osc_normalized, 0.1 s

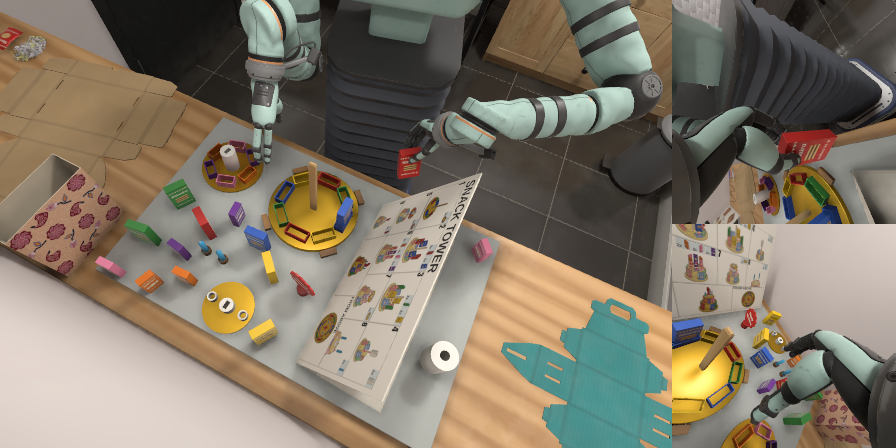R 402 -198 246, 0 0 -100, 100 0 0, 81, tips 13 -10 103, 18 89 104, 3 90 105. L 312 83 165, 26 -35 -90, 94 30 15, 13, tips 13 -26 105, 20 -52 105, 5 -51 105. Base. Camera 831 -10 825, -43 -5 -90, -20 98 4

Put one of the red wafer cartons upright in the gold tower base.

[0.000, -0.002, 0.000, 0.000, 0.000, 0.000, -1.00, 0.000, 0.000, 0.000, 0.000, 0.000, 0.000, 0.000, 0.000, 0.000, -0.003, -0.135, -0.017, 0.013, -0.017, -0.121, 1.00, 0.000, 0.000, 0.000, 0.000, 0.000, 0.000, 0.000, 0.000, 0.000, 0.000, 0.000, 0.000]
